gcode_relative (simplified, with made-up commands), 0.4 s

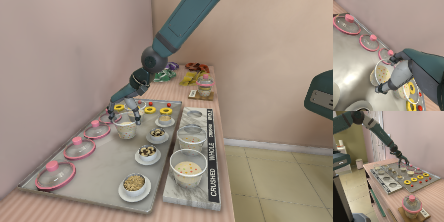R 423 581 67, 0 0 -100, 55 84 0, 81, tips 15 0 124, 21 95 126, 4 96 125. Base. Camera -125 596 375, 85 -25 -46, -30 -95 -2

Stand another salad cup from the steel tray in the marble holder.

G91 G1 X-0.5 Y-0.4 Z25.6 A0.0 B0.0 C0.0 S66.1
